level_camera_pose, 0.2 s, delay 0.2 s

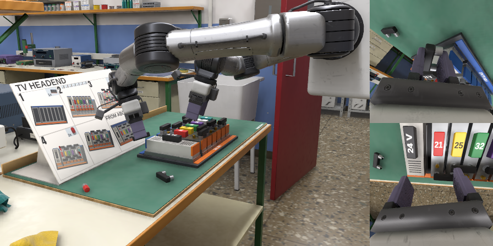R 33 259 1130, -27 96 3, 28 5 96, 75. L -140 318 1094, 30 92 -24, -10 29 95, 25. Base. Camera 417, 0 25 97, 100 1 0
R508565532473596503528505596075 L465579523530592476490529595025 B500500500

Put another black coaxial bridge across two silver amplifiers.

R505561531463593503520505598075 L469574524543587474466542584015
